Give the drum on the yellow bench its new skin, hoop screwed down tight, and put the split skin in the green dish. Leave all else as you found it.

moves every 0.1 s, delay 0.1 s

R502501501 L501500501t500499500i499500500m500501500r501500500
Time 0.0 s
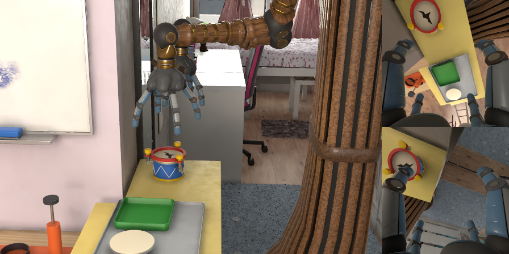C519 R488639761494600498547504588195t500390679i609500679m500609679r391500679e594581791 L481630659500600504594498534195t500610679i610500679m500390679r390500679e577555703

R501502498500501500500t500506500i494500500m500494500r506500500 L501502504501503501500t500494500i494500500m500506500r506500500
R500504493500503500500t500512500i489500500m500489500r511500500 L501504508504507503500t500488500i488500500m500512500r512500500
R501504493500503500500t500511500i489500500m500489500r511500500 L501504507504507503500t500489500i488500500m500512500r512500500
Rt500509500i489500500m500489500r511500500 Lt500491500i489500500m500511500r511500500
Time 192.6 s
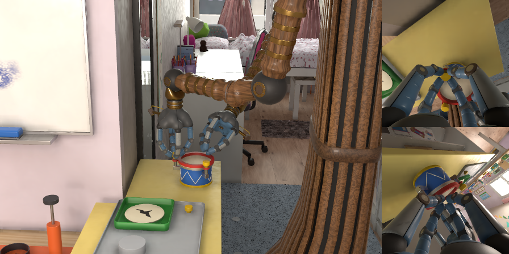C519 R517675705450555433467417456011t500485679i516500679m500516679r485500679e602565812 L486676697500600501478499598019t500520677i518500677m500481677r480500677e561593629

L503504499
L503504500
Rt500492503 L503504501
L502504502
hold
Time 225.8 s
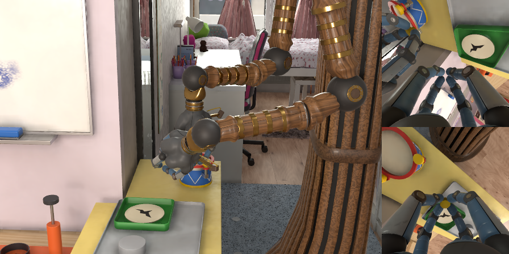C519 R503663649500600499481499402019t500480677i519500677m500519677r480499677e582594724 L480655623456559568532581451013t500516679i516500678m500484679r484500679e611588599

Le495499485
Le496498484
Le495499487
hold
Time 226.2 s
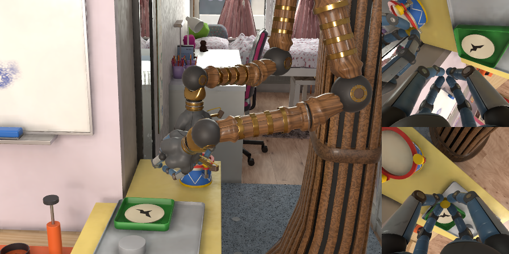C519 R503663649500600499481499402019t500480677i519500677m500519677r480499677e582594724 L480655623456559568533581451013t500516679i516500678m500484679r484500679e612587592

hold
R503501510500495500500 L505501510500501500500
R505500520500490500500 L510502520500502500500
R508500532500484500500 L514504531500504500500
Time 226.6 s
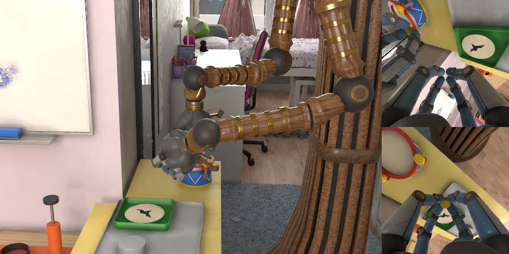C519 R504663652500600500487500401019t500480677i519500677m500519677r480499677e583594728 L481655625457559568532581451013t500516679i516500678m500484679r484500679e613586592

R510500541500479500500 L517504539500505500500
R511501546500476500500 L520504544500506501500
R511501548500475500500 L521504546500506501500
R511501548500475500500 L521505546500506500500
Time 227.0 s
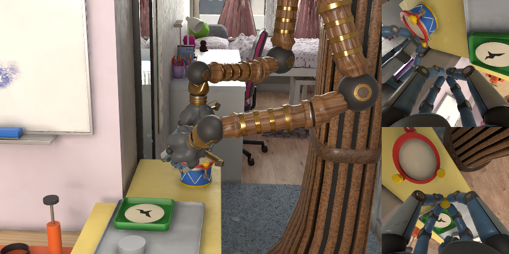C519 R508662670500600499519500402019t500480677i519500677m500519677r480499677e590595744 L489656642462558572527581448013t500516679i516500678m500484679r484500679e616585591

R511500548500475500500e506497527 L520505546501506500500
R510500548500474500500e505496528 L520505545501506500500
R510501548500474500500i479500488m500475484r521500488e505495527 L521505546501506500500
R511501549500475500500e505494527 L519508546501507500500
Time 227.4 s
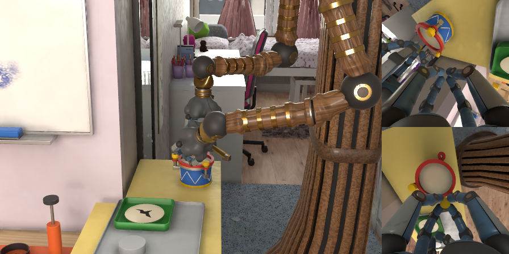C519 R512662690499600499556500417019t500480677i519500677m500519677r480499677e596592762 L497658662468557575523582447013t500516679i516500678m500484679r484500679e617585592

R511501547500475500500e504492528 L516513544501506501500
R509507543500476500500e502492525 L509522538500505501500
R509514537501479499500e499493520 L501529529500503500500
R505518523500486500500 L498527518
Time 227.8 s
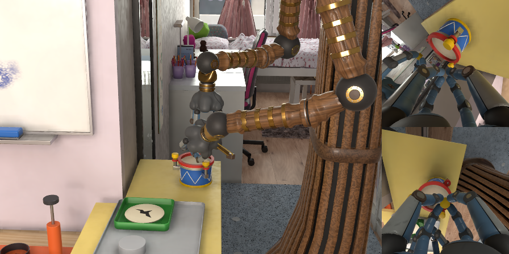C519 R516663710500600499582500443019t500480677i519500677m500519677r480499677e600587779 L503665680474556578517583446013t500516679i516500678m500484679r484500679e611588595

R502517510500493500500 L499520510
R502510503 L500515504
R502504501500499500500 L501511502
L501507502
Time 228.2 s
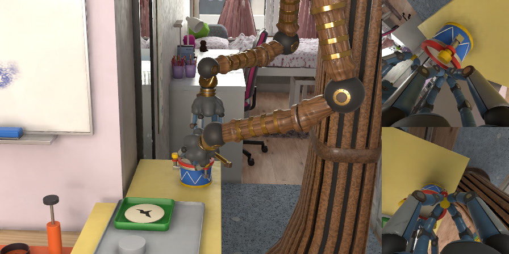C519 R517669714500600500588499452019t500480677i519500677m500519677r480499677e600586781 L502674684474556579517583447013t500516679i516500678m500484679r484500679e607589597

L501503502
R501501501
hold
hold
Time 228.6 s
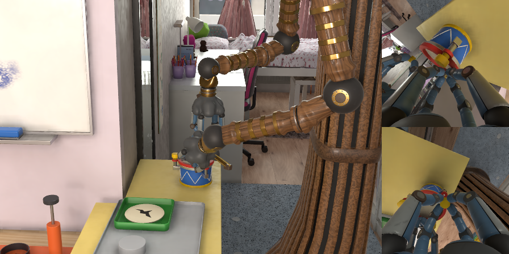C519 R517669714501600500588499452019t500480677i519500677m500519677r480499677e600586781 L502675684474556579517583447011t500515678i516500678m500484679r484500679e607589597

hold
Lt500502501
R500501500
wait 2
Lt500503501
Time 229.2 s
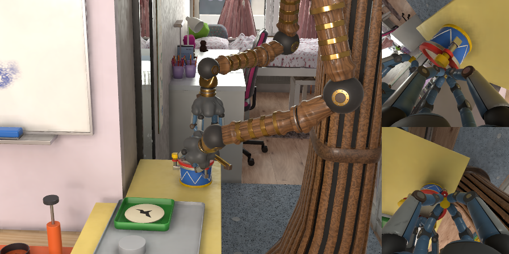C519 R517669714501600500588499452019t500480677i519500677m500519677r480499677e599586781 L502675684474556579517583447012t500515678i516500678m500484679r484500679e607589597

hold
R501502501 Lt500503502
R500509500500500501500
R500515499 Lt500503502
R500515499
R501513500
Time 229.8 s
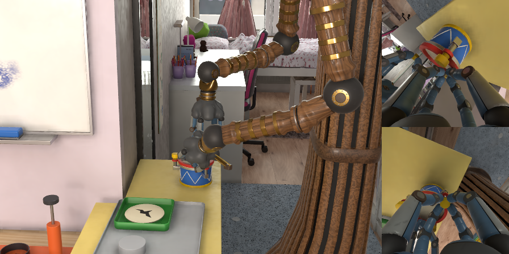C519 R517673713500600500588500452019t500480677i519500677m500519677r480499677e599586780 L502675684474556579517583447012t500515679i516500678m500484679r484500679e607589597

R501510500
R501508501 Lt500504502
hold
hold
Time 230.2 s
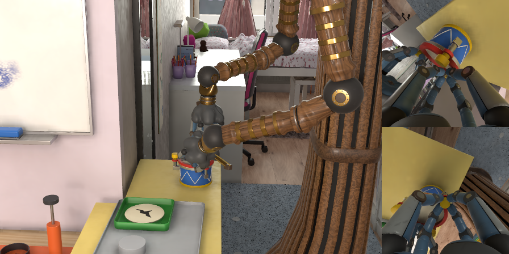C519 R517676713500600500588500452019t500480677i519499677m500519677r480499677e599587779 L502675684474556579517583447012t500515679i516500678m500484679r484500679e607589597

hold
R500503501500523500500
R501503501500546500500 Lt500504501
R501502501500554501500
R500503501500554500500e506508473
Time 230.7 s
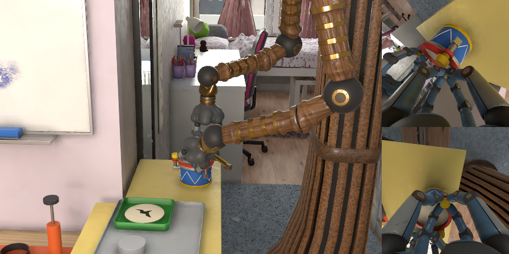C519 R517676713500600500559500419019t500480677i519499677m500519677r480499677e604589772 L502675684474556579517583447012t500515679i516500678m500484679r484500679e607589597

R500503502500553500500 Lt500505502
R501502502500552500500
R501502502500553500500
R501503502500553500500
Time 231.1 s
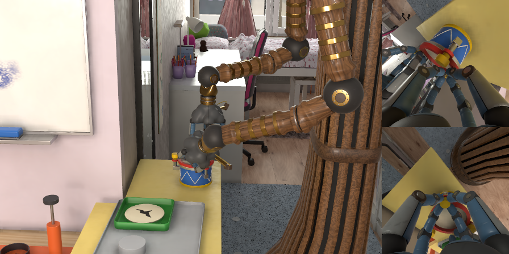C519 R517676713500600500483500401019t500480677i519499677m500519677r480499677e609590764 L502675684474556579517583447012t500516678i516500678m500484679r484500679e607589597

R501503502500553500500
R501502502500553500500e498505481
R501502502500552500500
R501503502500551500500i480500488m500475484r520499488 Lt500504503
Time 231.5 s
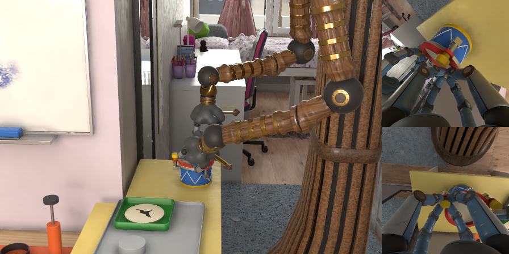C519 R516676713500600500418500443019t500480677i519499677m500519677r480499677e611591758 L502675684474556579517583447012t500516678i516500678m500484679r484500679e607589597

R501503502500551500500
R501503502500550500500
R501503502500550500500e496502486 Lt500505502
R501502502500550500500
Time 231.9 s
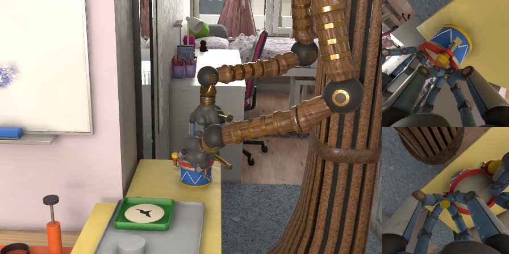C519 R516676713500600500401500516019t500480677i519499677m500519677r480499677e613592753 L502675684474556579517583447012t500515679i516500678m500484679r484500679e607589597

R501503502500550500500
R502503501499551500500
R502502501499551500500
R501503501500550500500
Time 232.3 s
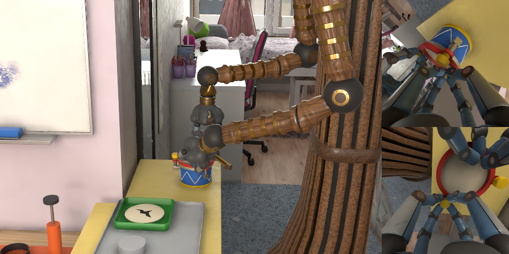C519 R516676713500600500440500580019t500480677i519499677m500519677r480499677e616592747 L502675684474556579517583447012t500516679i516500678m500484679r484500679e607589597

R501503501500550499500e495502490
R501502501500550500500
R501503501500550500500
R501503501500550500500
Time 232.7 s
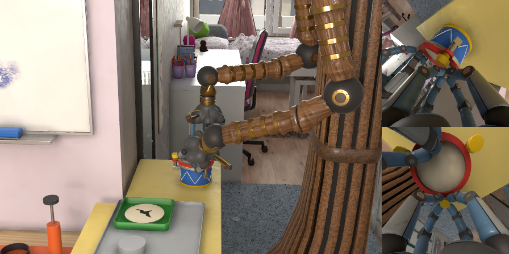C519 R516676713500600500511500599019t500480677i519499677m500519677r480499677e617592743 L502674684474556579517583447012t500516679i516500678m500484679r484500679e607589597

R501502501500550500500 Lt500505502
R501502501500543500500t500511494i487500493m500483490r514499493
R500500501499523500500t500503499i497500499m500496498r503500499
R500499501499499500500t500499500i501500500m500501500r499500500
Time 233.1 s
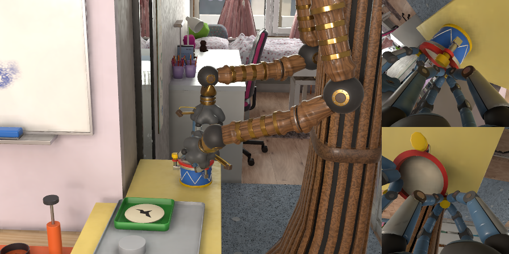C519 R517676713500600500570500572020t500480678i520499677m500519677r480499677e618592739 L502674684474556579517583447012t500516679i516500678m500484679r484500679e607589597

R500499500500475500500t500499500i501500500m500501500r499500500
R500500500500458500500t500498499i501500499m500501499r498500499e490502511
R500500501500451500500t500498499i502499499m500502499r498500499
R501501501500450500500t500495500i506500500m500505500r494501500
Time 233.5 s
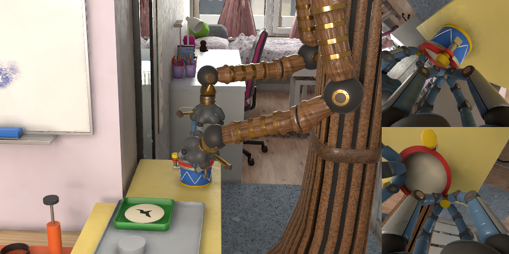C519 R516676713500600500533500594025t500477678i522500677m500522677r478499677e617592743 L502674684474556579517583447012t500516679i516500678m500484679r484500679e607589597

R501501501500451500500t500494501i507500501m500508501r494501501
R501501501500451500500m500506501
R501501501500451500500i503500501m500504501r497501501
R501501501500451500500
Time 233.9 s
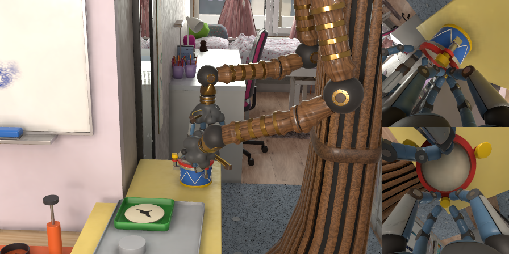C519 R516676713500600500459500591038t500471678i528500678m500529678r472500678e615592747 L502674684474556579517583447012t500516679i516500678m500484679r484500679e607589597

R501501501500451500500m500501501e488502510
R501501501500450499500
R501502501500450499500
R500502501500451500500t500499500 Lt500505503
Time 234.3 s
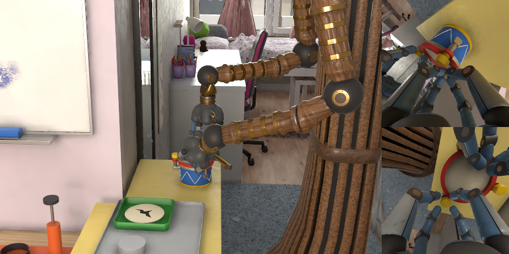C519 R516676713501600501407500538039t500471678i529500678m500530679r471500678e613592752 L502674684474556579517583447012t500516679i516500678m500484679r484500679e607589597

R501501501500451500500
R501501501500450500500
R501501501499449500500e487500509
R501501501499449500500i501500501 Lt500505502
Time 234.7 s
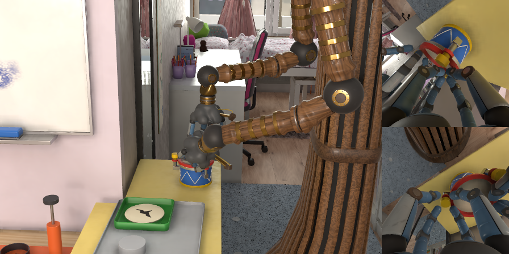C519 R516676713500600501407500463040t500470678i529500678m500530679r471500678e612591758 L502674684474556579517583447012t500516679i516500678m500484679r484500679e607589597

R501501501500449500500
R501502501500449500500
R501501500500448500500e485501509
R501501501500448500500
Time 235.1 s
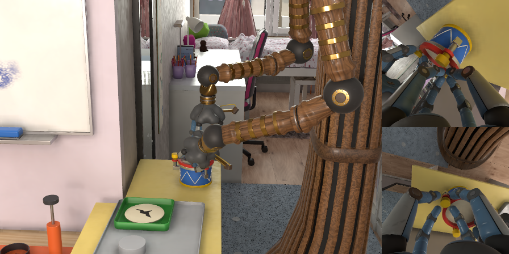C519 R517676713500600500460500408040t500470678i530500679m500530679r471500678e609590764 L502674684474556578517583447012t500516679i516500678m500484679r484500679e607589597

R501501501500448500500
R501501501500449500500
R501501501500449500500e482498511
R501501501499448500500t500505501i494500500m500494500r504500501
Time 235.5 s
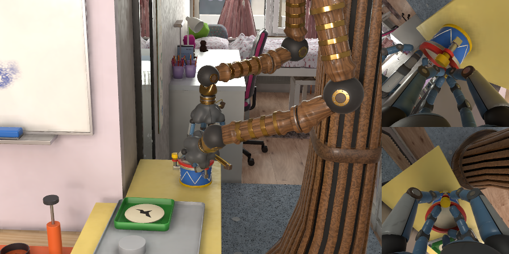C519 R516676713500600501538501407040t500470678i530500679m500530679r471500678e604589771 L502675684474556578517583447012t500516679i516500678m500484679r484500679e607589597

R501502502499447500500t500510501i489500500m500489500r510500501
R501502501500459501500t500502499i494500498m500495498r504500498
R501501501500480501500t500509495i485500493m500486493r514500493
Rt500504500i497500500m500496500r504500500
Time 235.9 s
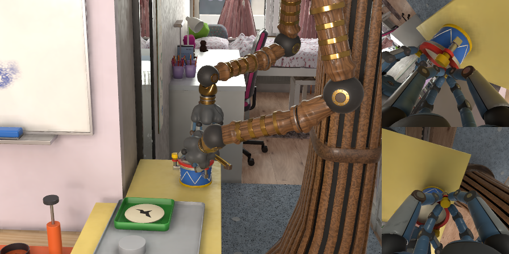C519 R516676713500600500587501451026t500476678i522500678m500522678r477500678e599587778 L502675684474556578517583446012t500516679i516500678m500484679r484500679e607589597

Rt500506499i492500497m500493498r507500498
Rt500511495i483501491m500485492r517500492
R501502501500513500500t500517489i474501483m500476484r525500484
R501502501500535500500t500516490i475501484m500477485 Lt500506502
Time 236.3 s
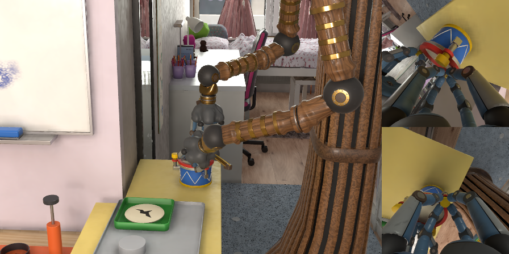C519 R516676713499600500587501450020t500480678i520500678m500519677r480500678e600587777 L502674684474556579517583447012t500516679i516500678m500484679r484500679e607589597

R501501501500550500500e507510472
R500501501500553500500i476501485
R500501501500552500500
R501501501500552500500
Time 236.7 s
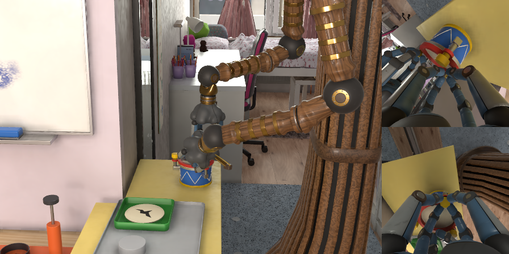C519 R516676713499600500531501405020t500480677i519500678m500519677r480501677e606590769 L502674684474556579517583447013t500516678i516500678m500484679r484500679e607589597

R501501501500552500500
R501501501500552500500e500505478 Lt500505503
R501501501500552500500
R501501501500551500500
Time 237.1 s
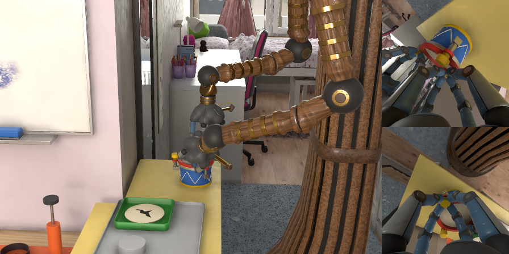C519 R516676713500600501454501411020t500480677i519500678m500519677r480501677e610591761 L502674684474556579517583447013t500516679i516500678m500484679r484500679e607589597

R501501501499551500500
R501501501499551500500
R501501501500550500500e496503485
R501501501500549500500
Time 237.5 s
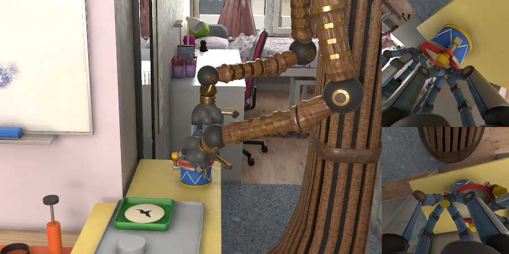C519 R516676713500600500405500470020t500480677i519500678m500519677r480501677e612591756 L502674684474556579517583447012t500516679i516500678m500484679r484500679e607589597

R501501501500549500500
R501501501500550500500
R501501501500550500500
R501501501499549500500
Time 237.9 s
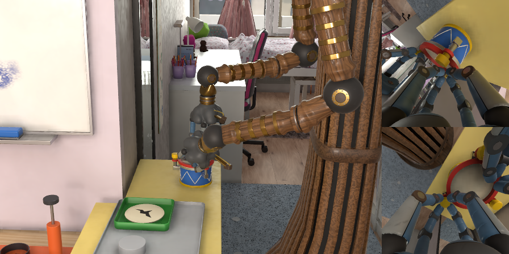C519 R516676713500600501410500544020t500480677i519500678m500519677r480501677e614592750 L502674684474556579517583447012t500516679i516500678m500484679r484500679e607589597

R501501501499549500500
R501501501500550500500e496502490
R501501501500550500500 Lt500505502
R501501501500549500500i477502486m498477486r524498485
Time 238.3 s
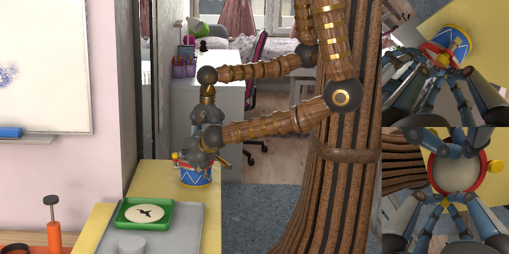C519 R516676713501600500465500594020t500480677i519500678m500519677r480501677e616592746 L502674684474556579517583447012t500516679i516500678m500484679r484500679e607589597

R501501501500549500500
R501501501500549500500
R501501501500550500500
R501501501500549500500t500513493i479501488m499480488r522499487
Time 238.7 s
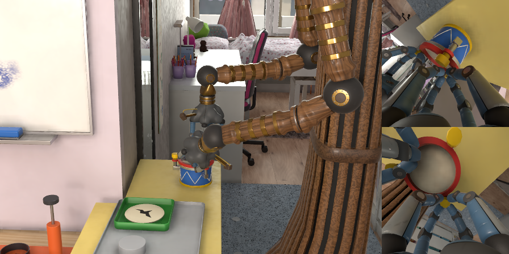C519 R516676713501600500539500592020t500480677i519500678m500519677r480500677e617592740 L502674684474556579517583447012t500516679i516500678m500484679r484500679e607589597

R501501501500533501500t500506497i490500495m500490495r510499495
R500501501500511501500t500499500i501500500m500500501r500500501
R500501500500486500500m500501500r499500500e491502506
R500501500500464500500t500499500i501500500m500502500r499500500
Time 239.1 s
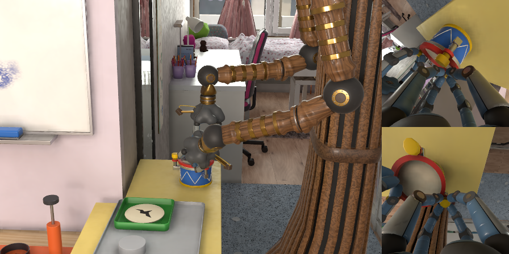C519 R516676713500600500569500573022t500478678i521500678m500520678r479500678e618592740 L502674684474556579517583447013t500516679i516500678m500484679r484500679e607589597

R500502501500452500500t500498499i501500499m500502499r498500499
R500502501500450500500t500496499i503499499m501503499r496501499
R501501501500450500500t500493500i507500500m501507500r493500500
R501501501500451500500t500495501i507500501
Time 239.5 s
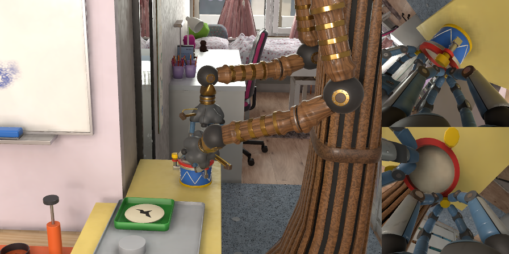C519 R516676713500600500505500600028t500476677i523500677m500523677r476500677e616592744 L502674684474556579517583447012t500516679i516500678m500484679r484500679e607589597

R501501501500451500500t500496501m500505501
R501501501500451500500t500498501m500502501r498500501e488502510
R501501501500451499500t500499501
R501501501500451499500m500501501
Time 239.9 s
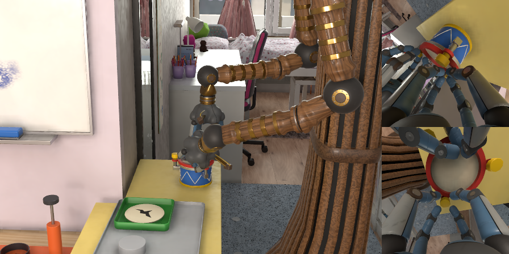C519 R516676713500600500435500576039t500470678i529500678m500529678r471500679e615592749 L502674684474556579517583447012t500516679i516500678m500484679r484500679e607589597

R500501501500451500500
R501502501499451500500
R501501501499451500500
R501501501500450500500e487501509
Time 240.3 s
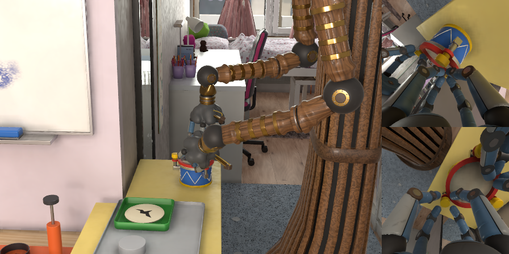C519 R516676713500600500401500511040t500470679i529500678m500530679r470500679e613592753 L502674684474556579517583447012t500516679i516500678m500484679r484500679e607589597

R500501501500449500500
R501501500500448500500
R501501501500448500500
R501502501500449500500
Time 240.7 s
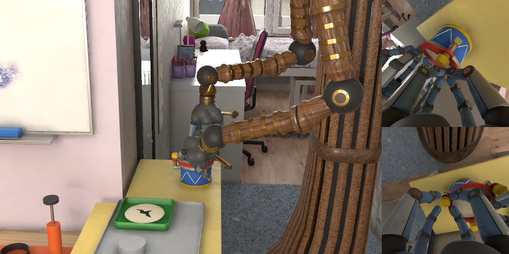C519 R516676713500600500422500437040t500470679i529500678m500530679r470500679e611591759 L502674684474556579517583447012t500516679i516500678m500484679r484500679e607589597

R501502501500449500500e486500509
R501501501500449500500
R501501501500448500500 Lt500504503
R501501501500448500500
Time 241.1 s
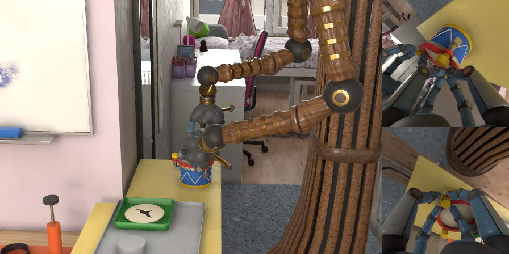C519 R516676713500600501489501401040t500470679i529500678m500530679r470500679e607590766 L502674684474556579517583447012t500516679i516500678m500484679r484500679e607589597

R501501501500449500500e483499511
R501501501499449500500t500503500i498500501m500497500r503500500 Lt500505502
R501501501499447500500t500509500i493500501m500491500r508500500
R501501501500450500500t500502499i498500499m500497499r503500499
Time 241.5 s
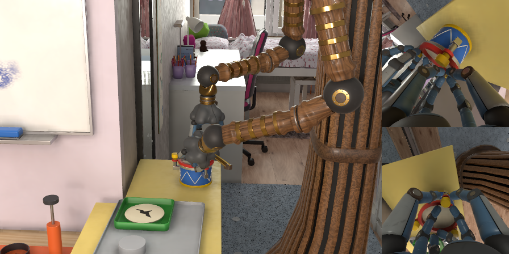C519 R516676713500600500564500423037t500472679i528500679m500529679r471500679e602588774 L502675684474556578517583447012t500515679i516500678m500484679r484500679e607589597

R501501501500469501500t500508497i489500495m500488495r512500495
Rt500504500i495500500m500496500r504500500 Lt500505502
R501501501499499500500t500503501i498500501
Rt500498500i501500500m500501500r499500500
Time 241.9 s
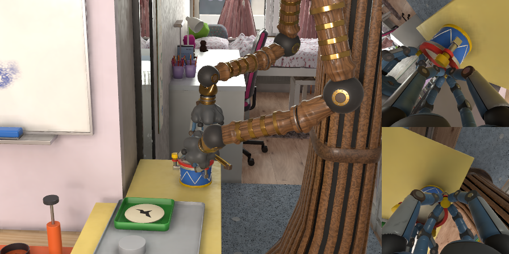C519 R516676713499600500588501452023t500479678i522500678m500522678r479500678e600587777 L502675684474556578517583447012t500515679i516500678m500484679r484500679e607589597

Rt500505496i490500494m500490494r510500494
R501502501500505500500t500512492i481500488m500481488r519500488
R501502501500524500500t500515491i478500486m500478486r522500486 Lt500505502
R501501501500543500500t500514492i479501487m500479487r521500487e505508475
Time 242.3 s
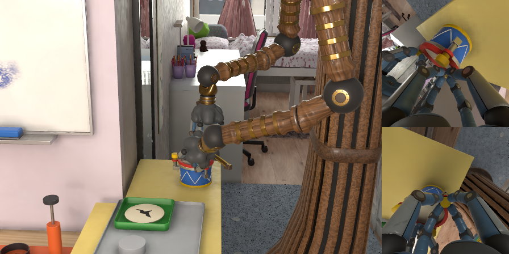C519 R516676713500600500584500446020t500480677i520500677m500520677r480500677e601588775 L502675684474556579517583447012t500515679i516500678m500484679r484500679e607589597

R501500501500552500500t500513493i480501488r520500488
R501500501500553500500
R500501501500552500500m499480488
R500501501500552500500
